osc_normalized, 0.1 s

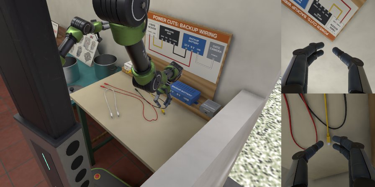R 498 -186 57, -7 -11 -99, 81 -59 1, 23, tips 0 -21 145, 12 19 146, -12 19 146. L 532 202 462, 93 -35 -7, 26 81 -52, 21, tips 0 20 146, 12 -19 147, -12 -19 147. Base. Camera -378 -583 865, 67 43 -61, 55 -83 2

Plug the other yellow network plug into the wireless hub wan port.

[-0.006, -0.014, -0.043, 0.013, 0.005, -0.028, 0.64, 0.000, 0.000, 0.000, 0.000, 0.000, 0.000, 0.000, 0.000, 0.000, 0.000, 0.000, 0.000, 0.000, 0.000, 0.000, 0.66, 0.000, 0.000, 0.000, 0.000, 0.000, 0.000, 0.000, 0.000, 0.000, 0.000, 0.000, 0.000]
